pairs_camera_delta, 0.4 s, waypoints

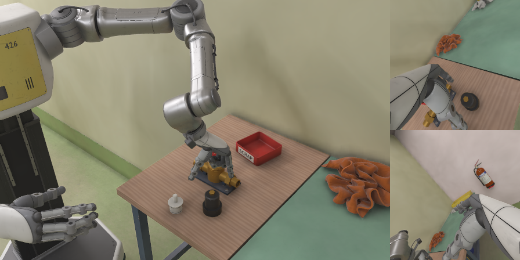R -239 136 780, 72 -24 65, 69 28 -66, 104, tips 9 -10 133, 25 112 135, 7 113 135, -11 113 131. L 49 131 1135, -11 87 49, -95 6 -31, 71, tips 9 8 134, 16 -111 135, 6 -47 80, -11 -43 71. Base. Camera 1665, -3 -83 -55

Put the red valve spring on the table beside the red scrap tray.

R: position x=+0 y=-1 z=+1 rotation rx=-0.1 ry=+0.0 rz=+0.0 | L: position x=-4 y=-46 z=+36 rotation rx=-9.5 ry=-1.7 rz=-10.7 grip=-21 thumb thumb_x=+3 thumb_y=-16 thumb_z=+1 index index_x=+0 index_y=+12 index_z=+1 middle middle_x=+0 middle_y=+0 middle_z=+0 ring ring_x=+0 ring_y=+0 ring_z=+0 | base forward=+0 left=+0 turn_left=+0.0
